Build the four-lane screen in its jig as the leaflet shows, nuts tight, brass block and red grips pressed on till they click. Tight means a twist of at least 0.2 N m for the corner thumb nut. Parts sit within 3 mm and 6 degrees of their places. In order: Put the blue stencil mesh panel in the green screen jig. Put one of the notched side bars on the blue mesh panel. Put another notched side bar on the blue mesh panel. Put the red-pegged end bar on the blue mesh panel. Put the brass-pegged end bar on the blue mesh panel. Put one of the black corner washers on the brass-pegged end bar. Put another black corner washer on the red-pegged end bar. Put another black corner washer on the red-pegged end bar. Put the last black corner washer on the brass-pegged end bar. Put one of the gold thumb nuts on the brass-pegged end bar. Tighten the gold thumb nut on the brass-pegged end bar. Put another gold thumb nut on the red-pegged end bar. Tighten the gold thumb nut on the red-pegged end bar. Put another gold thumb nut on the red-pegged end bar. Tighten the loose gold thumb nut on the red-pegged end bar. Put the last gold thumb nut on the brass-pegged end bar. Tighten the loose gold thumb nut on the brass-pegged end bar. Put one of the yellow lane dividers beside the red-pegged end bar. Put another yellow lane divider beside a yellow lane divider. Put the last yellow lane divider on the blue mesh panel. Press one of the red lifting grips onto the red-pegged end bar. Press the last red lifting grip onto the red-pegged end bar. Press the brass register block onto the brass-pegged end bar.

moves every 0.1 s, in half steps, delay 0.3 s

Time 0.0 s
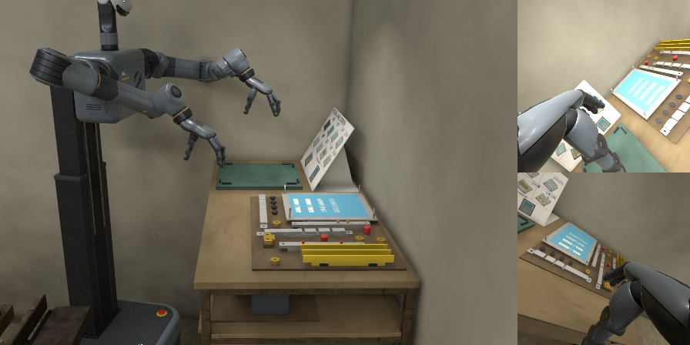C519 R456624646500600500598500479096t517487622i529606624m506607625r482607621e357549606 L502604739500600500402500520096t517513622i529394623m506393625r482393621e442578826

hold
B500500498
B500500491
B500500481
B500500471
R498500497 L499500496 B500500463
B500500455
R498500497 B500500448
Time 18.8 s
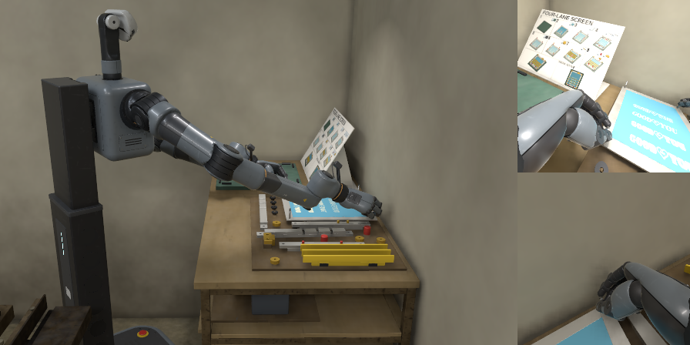C519 R596669652549564559577500437004t517542623i525564624m506560625r487540567e474615606 L524669712551564442425500434000t516462624i524443624m506447625r487460566e397636754

Rt501509496i500496498m500494497r500500497 Lt503483494i499507498r500500497
Rt502517493i499493497m500491496 Lt504483493i499508497m500512493r500500497
Rm500491496r500500497 Lr500500497
Rt502510496i500495498m500493497 Lt503487495i500506498m500509495
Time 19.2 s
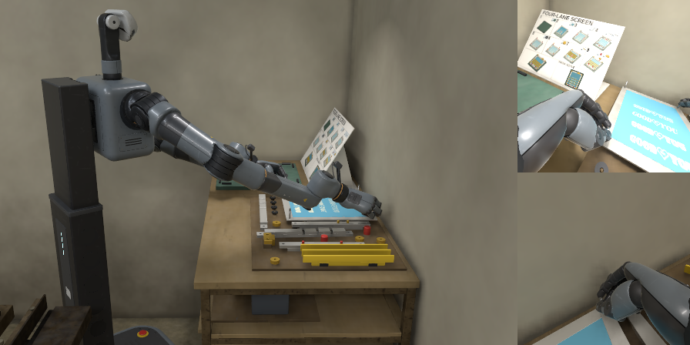C519 R596669652549564559577500437001t517542623i525562625m506558624r487540567e474615606 L524669712551564442425500434000t516461623i524445624m506448625r487460562e397636754

Rt501503499i500498500m500498499r500500501 Lt501495499i500502500m500503499r500500501
R500498500t500499500i500501500m500501500 L500498500t500501500i500499500m500499500r500500502
Rt500498500i500502500 Lt500501500i500499500m500498500
R500498500t500497500i500502500m500502500 Lt500502500i500498500m500497500
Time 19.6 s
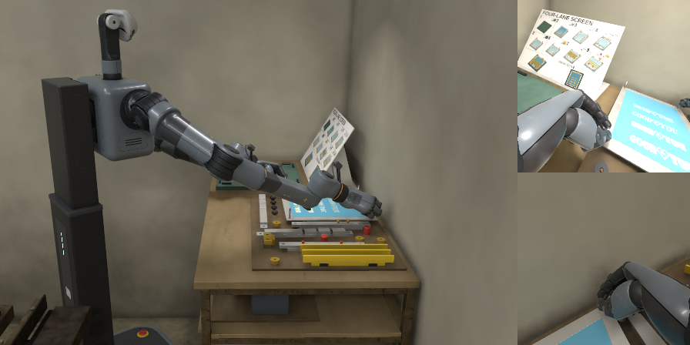C519 R596669652549564559577500437000t516544622i525562624m506559624r487540564e474615606 L524669712551564442425500434000t516462623i524445625m506448625r487460559e397636754

R501498502t500497500i500502500m500503500 L503500498t500502500i500497500m500497500
R502500503i500502500 L503500495t500505500i501494500m500493500r500500501
Rt500493501r500500501 Lt501506500i500496500m500492500r500500503
R501500502t501492501i500500501 Lt501504500r500500504
Rt501493501i500498500r500500501 Lt501501500i500499500r500500504
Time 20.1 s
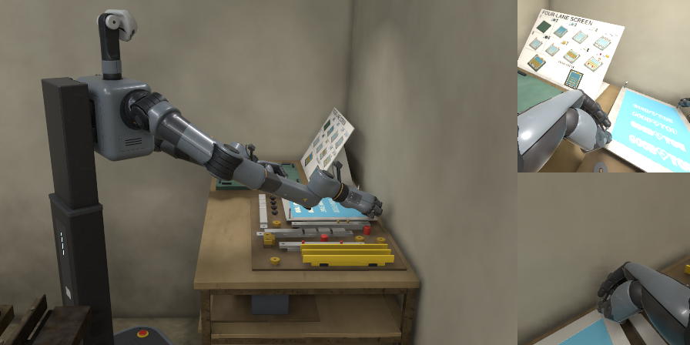C519 R596669652549564559577500437005t516541622i525564624m506561624r487540565e474615606 L524669711550564442425500434004t515464623i525442624m506445625r487460561e397636754

Rt500496501i500497500r500500501 Lm500500499r500500503
Rt500498501
Lr500500501
Rt500503500i500498500m500497500 Lt500498500i500502500m500503500
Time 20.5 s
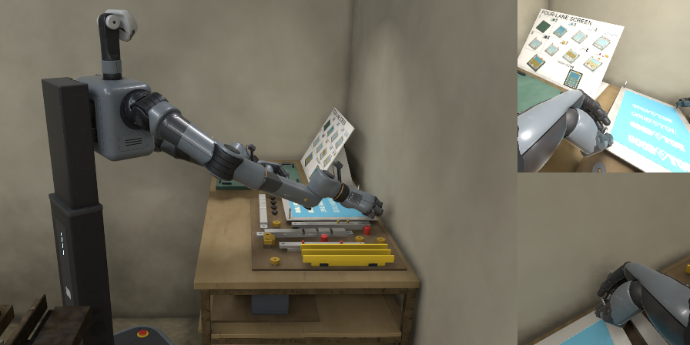C519 R596669652549564559577500437013t517534623i525564625m506562624r487540566e474615607 L525669711550564442425500434014t516469623i525438624m506437625r487460565e397636754

Rt500506500i500496500m500495500 Lt500496500i500504500m500504500
L500500500i500504500m500504500
Rt500505500i500495500m500500499 Lt500496500i500505500m500505500
Rt500505500i500501500m500501500 Lt500496500i500505500m500504500
Rt500502499i500499499m500498499 Li500505500m500505500
R500500503t501507497i500496498m500495498r500500499 L498500501t500501500i500505500m500501500
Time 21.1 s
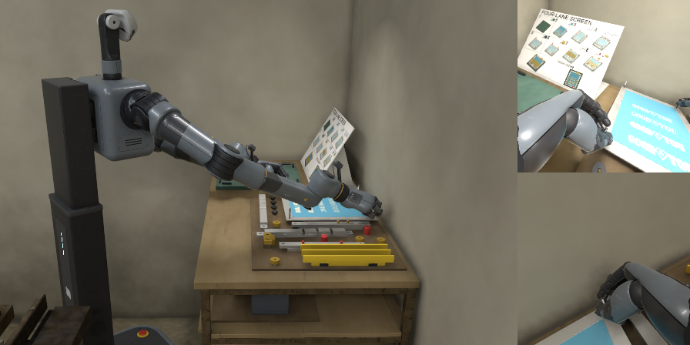C519 R597669652549564559577500437006t517537624i525560625m506559625r487540566e474615607 L525669711550564442425500434007t517465623i525441625m506442624r487460566e397636754

Rt502512495i499493498m500492497r500500497 Lt501494498i500502499m500503498
Rt502514495i499492498m500492497 Lt502486495i500505497m500506496r500500497
R499498498t501513495r500500497 L500500500t502480492i500506496m500508495
Rm500492497r500500497 Lt502482493m500508496r500500497
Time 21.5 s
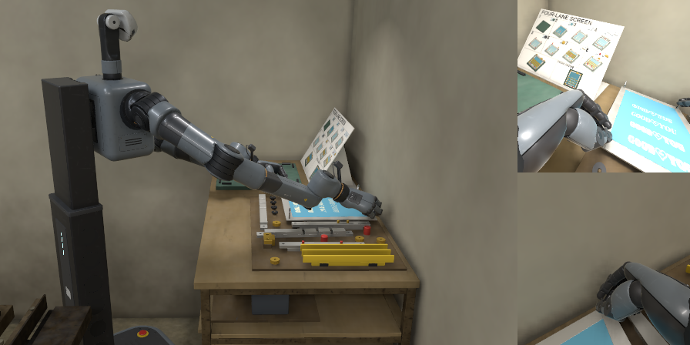C519 R597669652549564559577500437001t517541623i525559624m506558624r487540566e474615607 L525669711550564442425500434001t516464624i524447625m506445625r487460566e397636754

Rt502514494i499493497 Lt502486495i500505498m500507497r500500497
Rt502515494m500492497r500500497 Lt502485494m500509496r500500497
Rr500500497 Lt502484494i500506498r500500497
Rt502516493 Lr500500497
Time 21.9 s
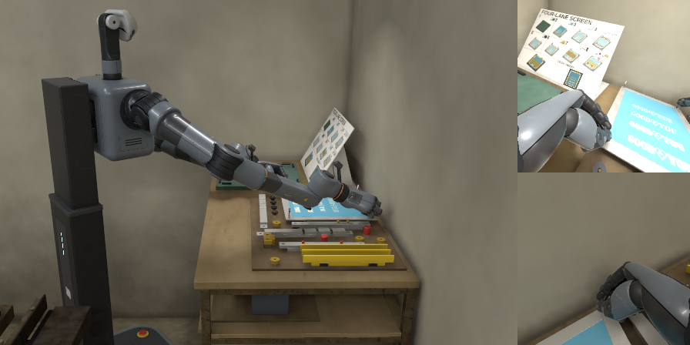C519 R596669652549564559577500437000t517542623i524557624m506557624r487540562e474615607 L525670711550564442425500434000t517461622i524448623m506445624r487460564e397636754

Ri499493497m500491496r500501498
Lr500499498
hold
Rr500501499
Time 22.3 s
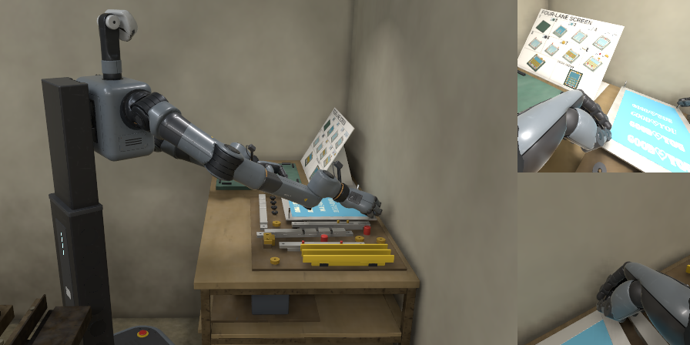C519 R597669652549564559577500437000t517542623i524556624m506557624r487540559e474615607 L525670711550564442425500434000t517461623i524448623m506445624r487460559e397636754

Lr500499499
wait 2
R498494501 L500494500
R498488501 L500488500
R500478500 L499478498
R499472498 L497472500
R497474500 L497474500
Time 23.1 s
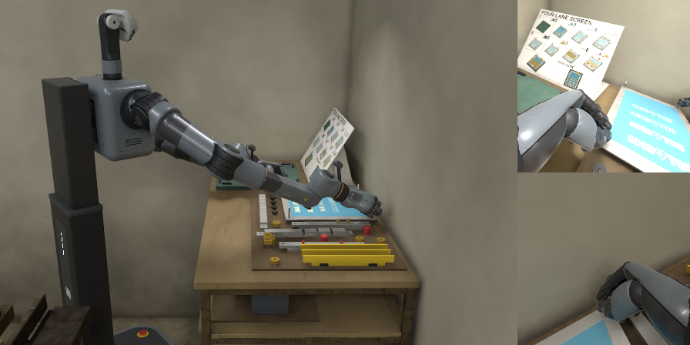C519 R597669652549564559577500436000t517542622i524556624m506557624r487542557e474615607 L525669711550564442425500434000t517461623i524449623m506445624r487458557e397636754

R497482500 L498482501
hold
R500496500
hold
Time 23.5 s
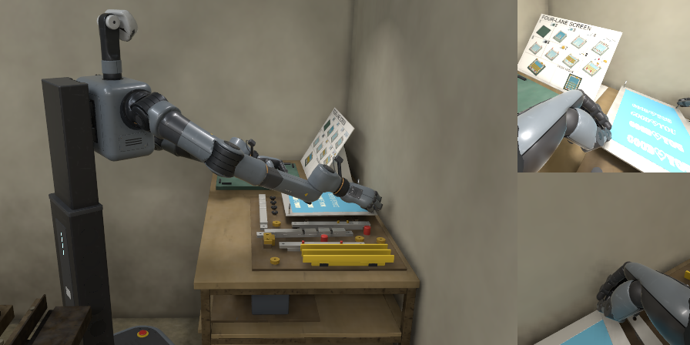C519 R596664652549564559577500436000t517542622i524556624m506557624r487542557e475612605 L525664711550564442425500434000t517461623i524449623m506445624r487458557e397635755

hold
R497496500502500499500
hold
hold
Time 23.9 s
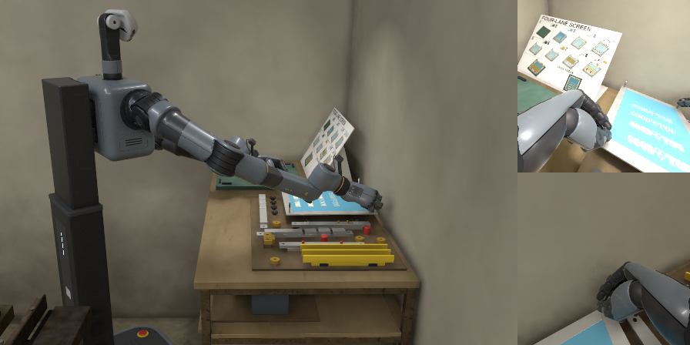C519 R597664652549564559577500437000t516542622i524556624m506556624r487542557e475611604 L525664711550564442425500434000t517461623i524449623m506445624r487458557e398634756

hold
R478498497 L476496499i500504498r500499499e485506517
R452496497 L451496496e467514526
R429492495e459500445 L429492495e450522530
R418486496e448508444 L417488495e441526532
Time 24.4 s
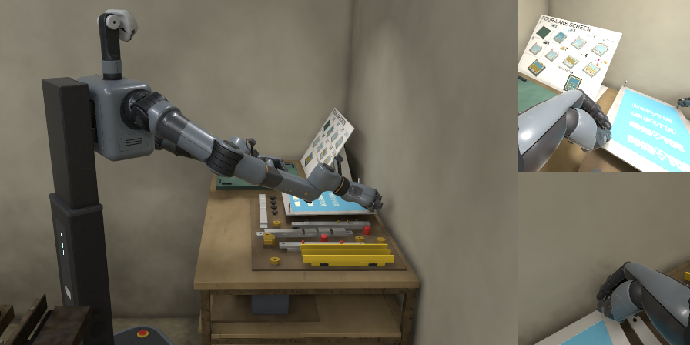C519 R597664652549564559577500437000t516542622i524556624m506557624r487542557e474612604 L525664711550564442425500434000t517461623i524449623m506445624r487458557e398634756

R413484500e445510447 L413486500e436522535
R414482507e446510454 L415484506e433516535
R417484515e447516463 L416484513e433512535
R418482522e455512469 L417486520e430506538
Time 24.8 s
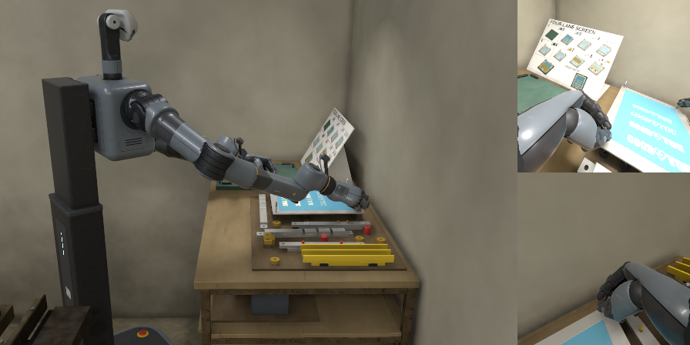C519 R581662652549564559577500436000t516542622i524556624m506556624r487542557e463612591 L509662710551564442425500434000t517461623i524448623m506445624r486457556e384640764

R420482531e466504476 L420484528e429500539
R423482538e472506484 L423484535e429492539
R428486547e472528497 L428486544e426486541
R431488552e477536506 L431488552e424478540
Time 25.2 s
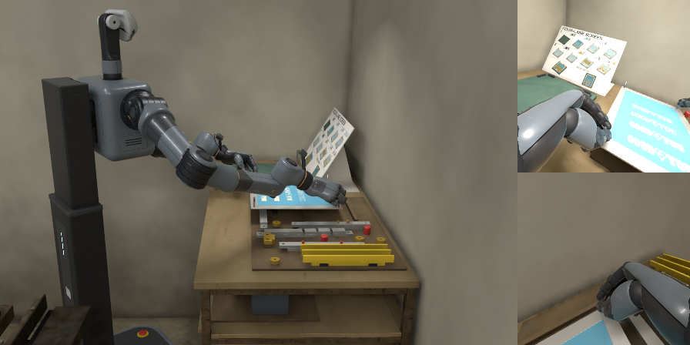C519 R565659654549564559577500436000t516542622i524556624m506556624r487542557e455614585 L493659713551564443425500434000t517461623i524448623m506445624r486457556e372642770

R438488560e490530510 L436488558e424470540
R441488564e504526518 L440490563e425464537
R448492569e511528527 L447492568e426458536
R453494573e517532535 L453494573e432450533
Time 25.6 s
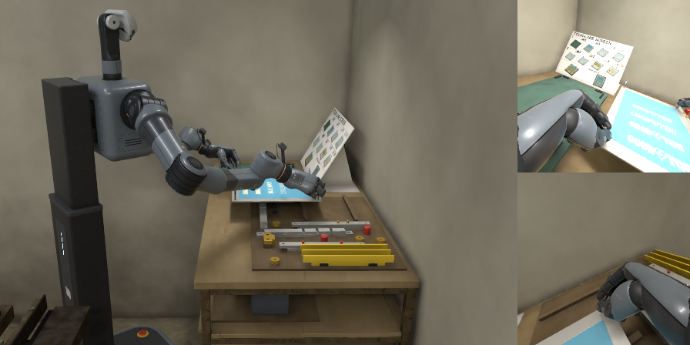C519 R549656664549564559577500436000t516542622i524556624m506556624r487542557e449618583 L477656722551564443425500434000t517461623i524448623m506445624r486457556e356639778

R458494576e522536544 L460494575e438444531
R464496580501500502500t503516494r500501499e523538551 L465496579
R469496580e526538559 L469496580
R475498584e527536566 L473498582t502483493i500504499m500510495
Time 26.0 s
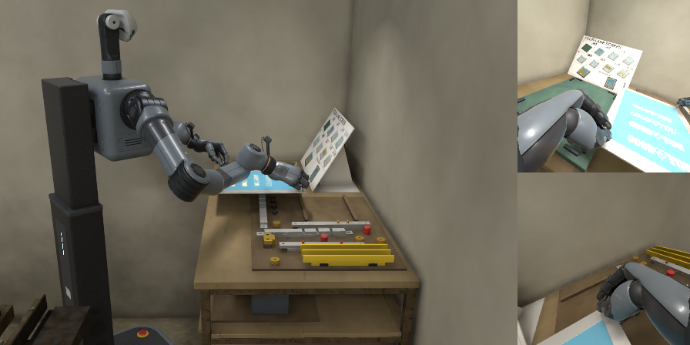C519 R537654679549564559577499436000t516542622i524556624m506556624r487542557e451625589 L465654737551564443425500434000t517461623i524448623m506445624r486457556e340630786

R480500585e526534571 L480500585
R486500585e524530575 L489500586
R492502586e524526578 L494502586
R497502587e523520581 L499502585
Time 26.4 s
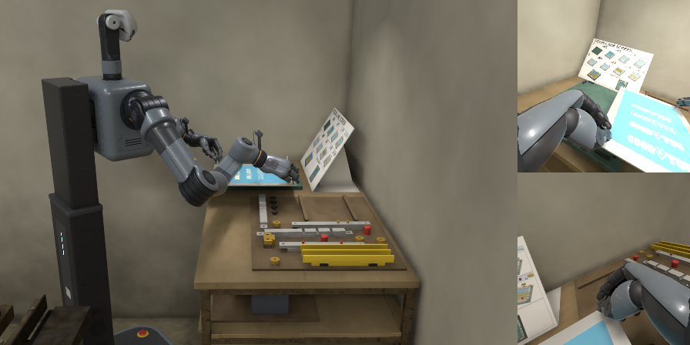C519 R531654697549564559577500436000t517542623i524556624m506556624r486543556e456633602 L458654754551564442425500434000t517461623i524448623m506445624r486457556e329617791

R503504584e521514581 L503504584
R507506583e519508582 L509506585
R513508584e516504582 L514510586
R517512583e515498580 L517512583
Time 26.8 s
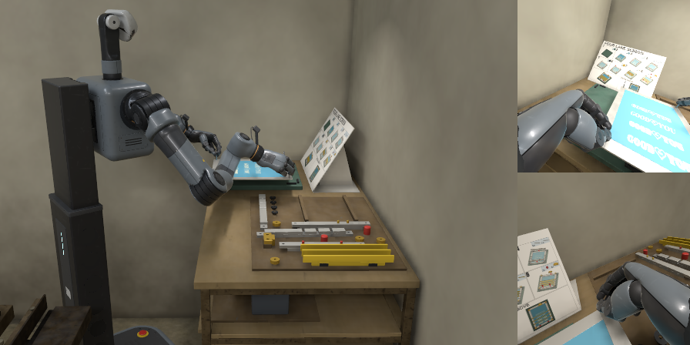C519 R529655715549564559577500436000t517542623i524557624m506557624r486543556e462639619 L457654773551564442425500434000t516461623i524448624m506445624r486457556e326606795

R523518577 L522518579
R525522570 L526524571
R521526549 L520526551
R511528527 L512526528
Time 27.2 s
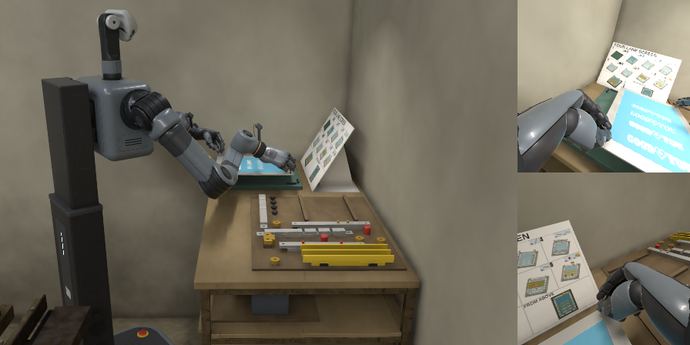C519 R532657734549564559577500436000t517542623i524557624m506557624r486543556e466640637 L460657792551564442424500434000t516461623i524448624m506445624r486457556e332598799

R503516508 L505516509
hold
hold
R500500497
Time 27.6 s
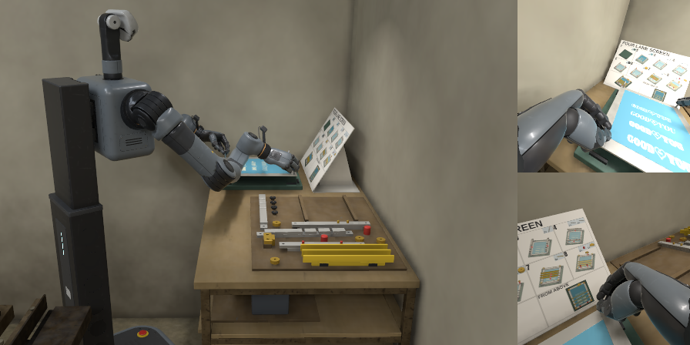C519 R537663746549565559577500436000t517542623i524557624m506557624r486543556e466639649 L464663804551564442424500435000t516461623i524448624m506445624r486457556e341596801

hold
hold
hold
hold
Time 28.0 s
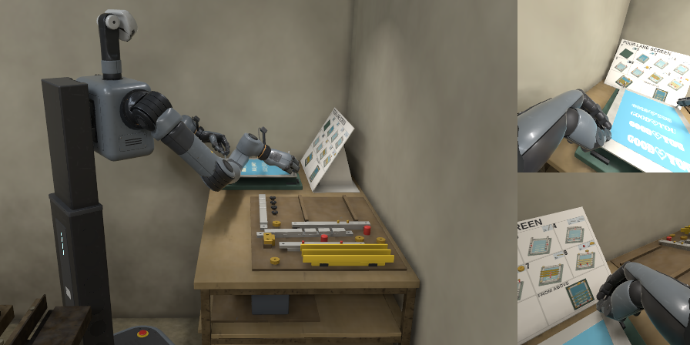C519 R537663746549564559577500436000t517542623i524557624m506557624r486543556e466639649 L464663804551564442425500434000t516461623i524448624m506445624r486457556e341597801

hold
hold
R499498498
Rt504516493i499493498m500490495 L499498498
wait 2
R499498498
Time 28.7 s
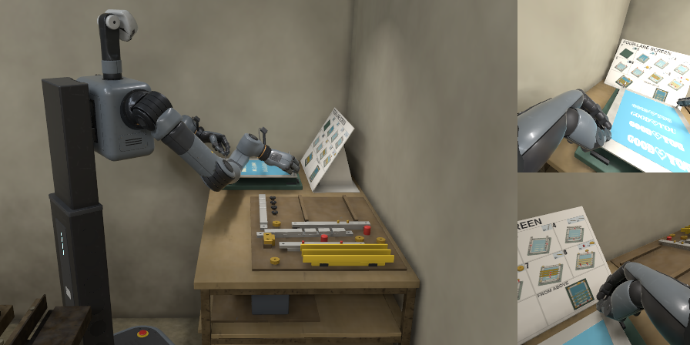C519 R537664746549564559577500436000t517542623i524557624m506556624r486543556e466639649 L464663804551564442425500434000t516461622i524448624m506445624r486457556e341597801

L499500498
R499502498 L500502500
R499506498 L500506500
R499512498 L500512500
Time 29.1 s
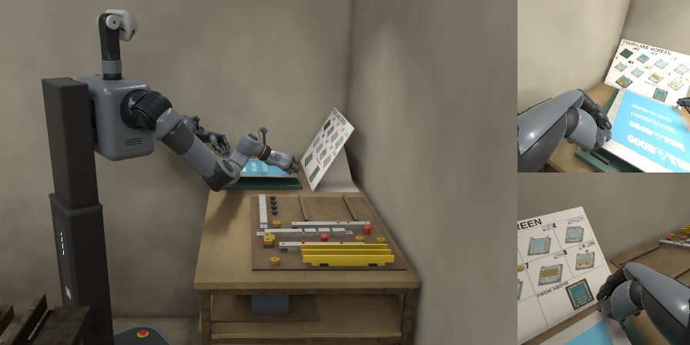C519 R537664746549564559577500436000t517542623i524556624m506556624r486543556e466639649 L464663804551564442425500434000t516461622i524448624m506445624r486457556e341597801

R499514498 L500516500
R499516498 L500516500
R499516498 L500516500
R499516498 L499516498
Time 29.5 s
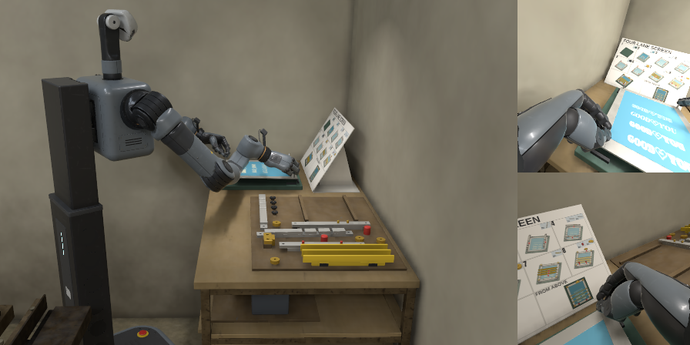C519 R537666746549564559577500436000t517542623i524556624m506556624r486543556e466639649 L465665804551564442425500434000t516461622i524448624m506445624r486457556e342598801

R499516498e502498499 L497516500
R499512498 L500512500
R499508498t502516493 L499510498
R500506500
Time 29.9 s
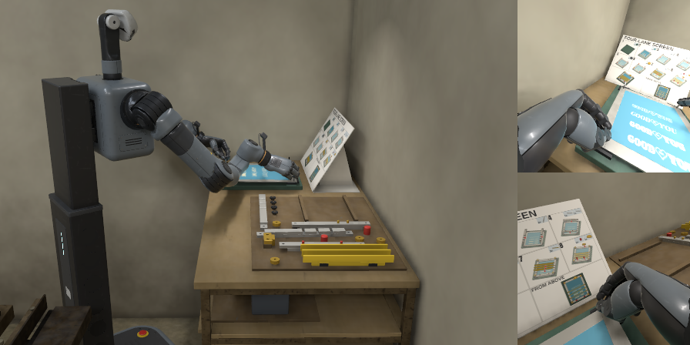C519 R537670745549564559577500436000t517542623i524556624m506556624r486543556e465640649 L465669804551564442425500434000t516460622i524448624m506445624r486457556e342601800

hold
L500506500
hold
hold
Rt502512496i500495498m500493497 Lt501488496i500503499m500508497
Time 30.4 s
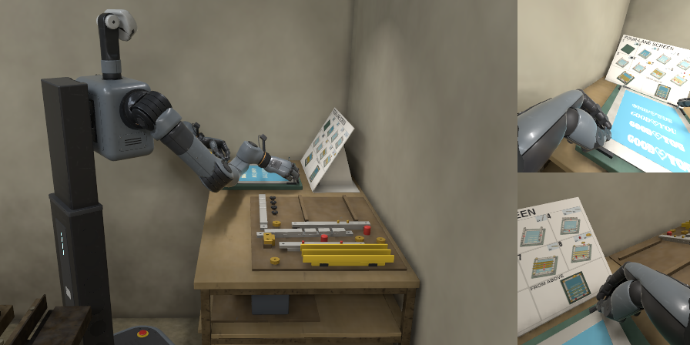C519 R537671745549564559577500436000t517542623i524556624m506556624r486543556e465640649 L465670804551564442425501434000t517460622i524448624m506445624r486457556e343602800

R500504500t500504499i500498500m500498499 Lt500496499i500501500m500503499
Rt500499500i500501500m500501500 Lt500501500i500499500m500499500
Rt500499500i500501500 L499504498t500501500i500499500
Rt500498500i500502500m500502500 Lt500501500i500498500m500498500
R500500500t500498500i500502500m500503500 Lt500502500i500497500m500498500
R500486500t500493500i501506500m500507500r500499502 L500498500t500506500i501492500m500494500r500501502
R500472500t500487500i501511500m500512500r500499505 L500490500t500512500i501487500m500487500r500501505
R500466500t500488500i501509500m500509501r500499505 L500480500i501488501m500490501r500501505
R500468500r500499505 L500470500r500501505
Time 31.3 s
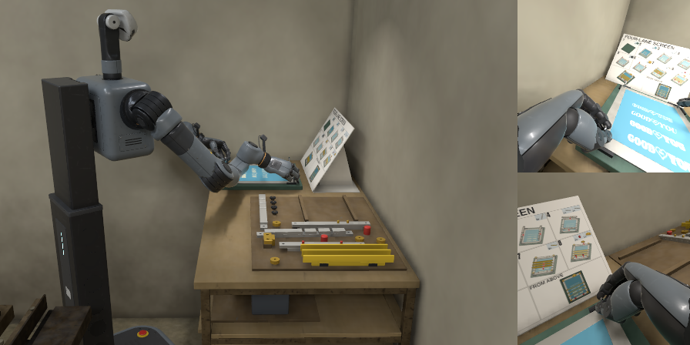C519 R537671745549564559577501436003t517539623i525559625m506559624r486543556e465640649 L465671804551564442425500434002t517463623i524445624m506442624r486457556e343602800

R500480497t500496500r500499505 L502464499r500501505
Rr500499505 L500464500t500501501r500501505
R500500500 L499464498t500501501i500499500
L500468500
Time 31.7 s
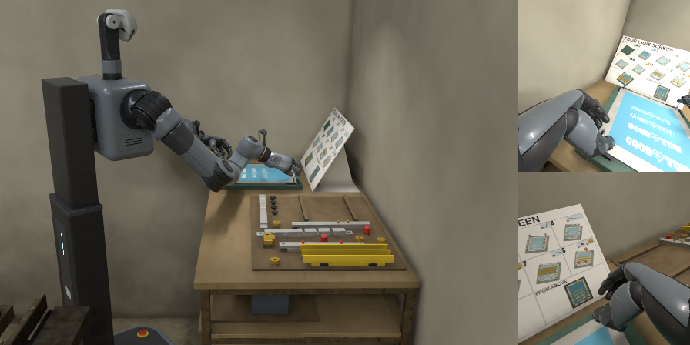C519 R537665746549564559577501436026t517527623i525569624m506569624r487542561e466639649 L465667804551564442425500434025t517474623i525432625m506431625r487458562e342599800

L500476500
L500484500
hold
hold
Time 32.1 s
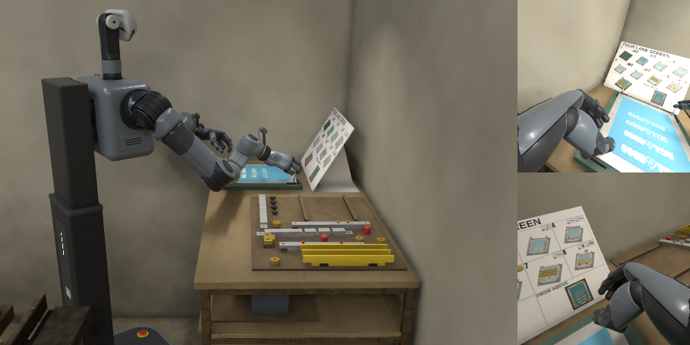C519 R537664745549564559577501436028t517525623i526569624m506569625r487541566e466639649 L465659804551564442425500434028t517475624i526431625m506431625r487459566e341593801

hold
hold
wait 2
Rt500496501i500506501m500502500r500499501
Rt499484503i502517503m500511502r500498513
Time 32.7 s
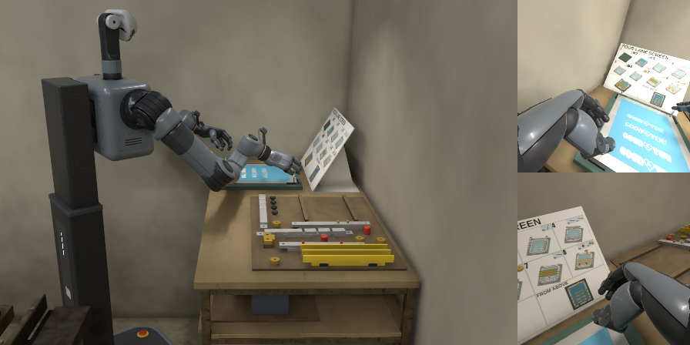C519 R537664746549564559577501436028t517525623i526569624m506569625r487541566e466639649 L465657804551564442425500434028t517475624i526431625m506431625r487459566e341592802

Rt500475502i503529501m500520503r500513540
Rt500469498i503529498m500532500r497543552
Rt501477496r495567538
Ri501509497m500517497r496550516
Rr498527500
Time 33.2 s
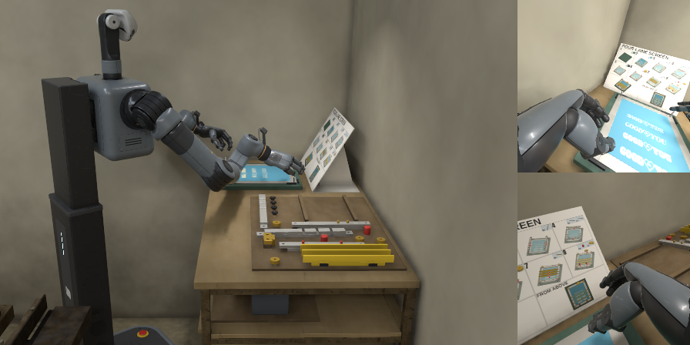C519 R537664746549564559577501436066t516505626i528592627m506584627r487543595e466639649 L465657804551564442425500434028t517475624i526431625m506431625r487459566e341592802

Rr499510498
R499500496t500502501i499494501m500497500r500500499 Lt500501500i500499500m500499500
R493498485497496502500t500508501i499488501m500491500r501492499 L497496500501502502500
R484494467491492505500t500511501i499485501m500488500r501488500e505500461 L492490496504502502500
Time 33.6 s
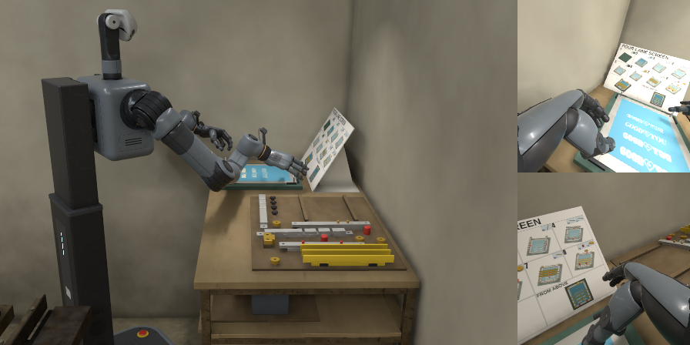C519 R537664745549564559577501436096t517488622i529606623m506606625r482604622e466639649 L465657804551564442425500434028t517475624i526431625m506431625r487459566e341592802

R473490440485486510500t500513501i499487500m500488500r501488500e505498432 L483488491508502504500
R463490417478480515500i499487500m500488500r501488500e503494408 L469494484511504507500
R454488404472474517500i499487500m500488500r501488500e503484398 L453496479516508510500
R452490398467470519500t499504498i499488500m500488500r501488500e501474395 L440500473523510513500
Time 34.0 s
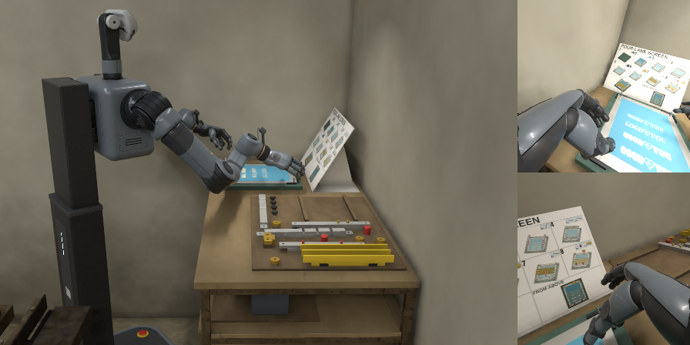C519 R534663740545568558580500439082t517495623i528592625m506596625r483595621e466639645 L463656804549566443424501435029t516476624i526430625m506430625r487459566e340590802

R451492396462468520500t499509499i500495500m500488500r501488500e500462398 L430506469528510516500
R449494397461468518500t500511500i500495500m500490500r500495500e500452403 L421514468528512519500
R448496399458466515500t500512500m500495500r500495500 L417518466529514520500
R450498399459466512500t500501500i500499500m500499500 L419518465531514519500
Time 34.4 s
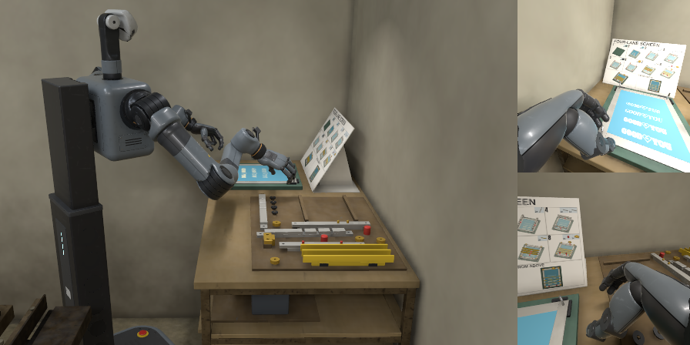C519 R522661716521586546591499459055t517507624i526576625m506580625r485578621e467634618 L450657798539580453420504440030t517476624i526430625m506430625r487459566e330583799

R449502397459468510500t500506499i500495499m500497499 L417518463531514519500
R450508399461470505500t500503500i500499500m500499500e483426421 L420518464529514520500
R455520411465474505500t500505500m500499500e482430432 L420520464529512520500
R463530427472480504500t500503500i500499500m500499500e481446451 L420522464528512519500
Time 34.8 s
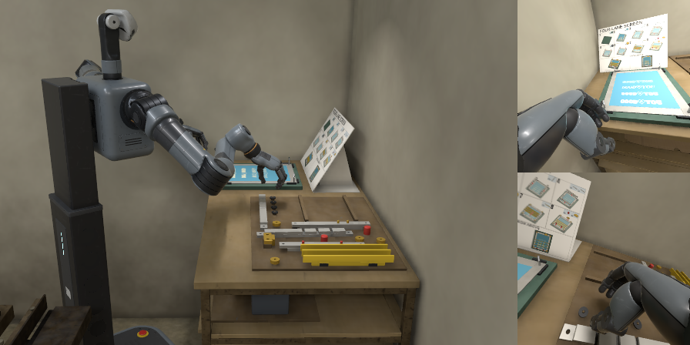C519 R512661696506597525598499480043t517515624i526574625m506575625r485574621e465625603 L434660792525592468415505448030t517476624i526430625m506430625r487459566e323577796

R478532456481488502500t501510498i500495499m500497499 L424530466525510516500
R492530483491494502500t500501500i500499500m500499500 L429540465522506515500
R499520498i500503501m500501501 L435554467516500513500
Rm500502501 L440568469510494510500
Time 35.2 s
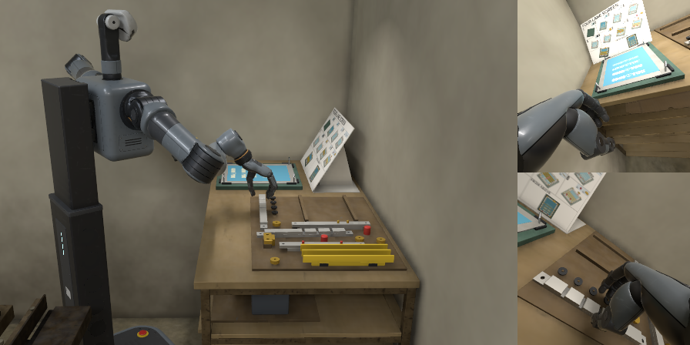C519 R502666678501600502600499498036t517520623i526571624m506573624r485573621e461611588 L416665785509599488410503457030t517476624i526430625m506430625r487459566e315571791

L444584468507488505500
L448594467502484503500e514564517
L453596466500484500500e514572514
L456592471500484500500e512572508
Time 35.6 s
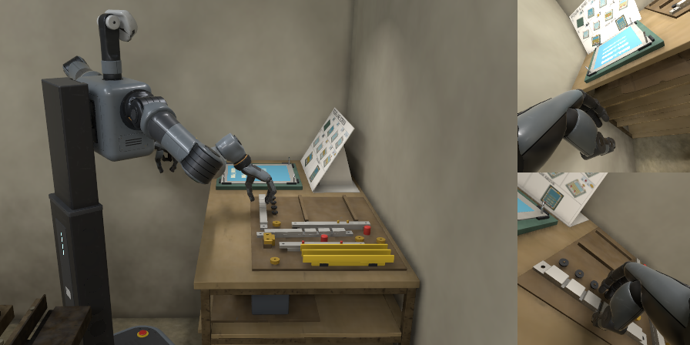C519 R502669677500600500600500500035t517521623i526573625m506573625r485573621e460611587 L401678779501600500411501455030t517476624i526430625m506430625r487459566e312573790

L462580474498484501500e510566503
L471562480500488500500e509556498
L480544485500492500500
L487528490
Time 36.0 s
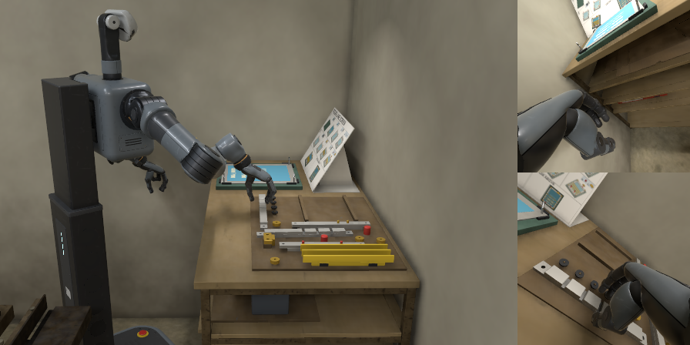C519 R502669677500600500600500499036t517521623i526573625m506573625r485573621e460611587 L391699772501600500417501444030t517476624i526430625m506430625r487459566e315588793

L495512497500498500500
L497504500
hold
hold
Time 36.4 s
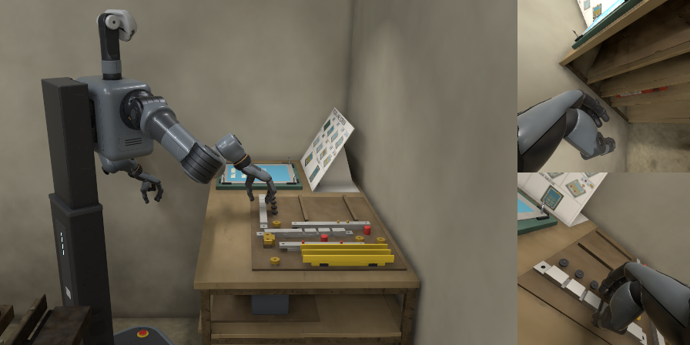C519 R502669677500600500600500499036t517521623i526573625m506573625r485573621e460611587 L387707769501600500420501440030t517476624i526430625m506430625r487459566e316597792

R500508500
R501514502499498498500
R501520502
R502524499
R502522499
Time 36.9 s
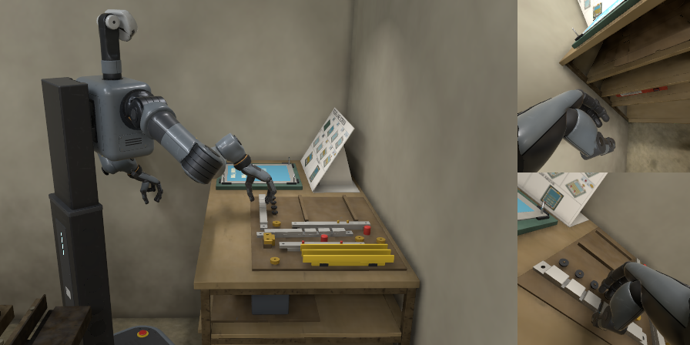C519 R502670677500600500600500499036t517521623i526573625m506573625r485573621e460611587 L387708769501600500420501439030t517476624i526430625m506430625r487459566e316597792

R500518500
R500514500
R497512500
R497508500i500498499
